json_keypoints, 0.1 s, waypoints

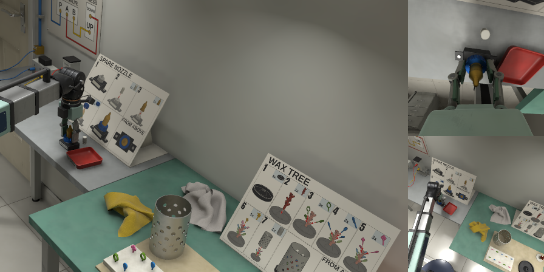R 649 232 46, 0 0 -100, 18 -98 0, 43. Camera -167 -1031 922, 69 55 -47, 68 -71 17
{"arm": {"points": [648.9, 231.8, 165.9, 643.7, 262.8, 45.9, 654.8, 200.9, 46.0]}}

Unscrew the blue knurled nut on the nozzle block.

{"arm": {"points": [649.3, 232.3, 165.3, 651.2, 269.8, 45.3, 648.2, 194.8, 45.3]}}
